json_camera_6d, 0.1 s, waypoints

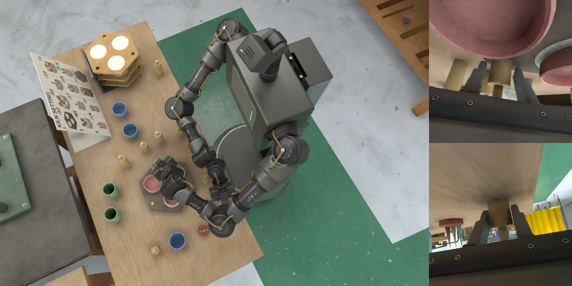R 56 298 1454, 22 91 36, 96 -27 8, 37. L -262 98 1509, -43 -14 89, -69 68 -23, 47. Base. Camera 1495, -2 -33 -94
{"right": {"position": [0.056, 0.298, 1.454], "rotation": [-0.166, -0.330, 0.929, 0.960, -0.268, 0.076], "gripper": 0.037}, "left": {"position": [-0.262, 0.098, 1.509], "rotation": [0.577, 0.717, 0.392, -0.693, 0.683, -0.230], "gripper": 0.047}, "base": [0.000, 0.000, 0.000]}

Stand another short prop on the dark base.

{"right": {"position": [0.057, 0.298, 1.454], "rotation": [-0.166, -0.333, 0.928, 0.961, -0.267, 0.076], "gripper": 0.000}, "left": {"position": [-0.262, 0.098, 1.509], "rotation": [0.577, 0.717, 0.391, -0.692, 0.684, -0.231], "gripper": 0.047}, "base": [0.000, 0.000, 0.000]}
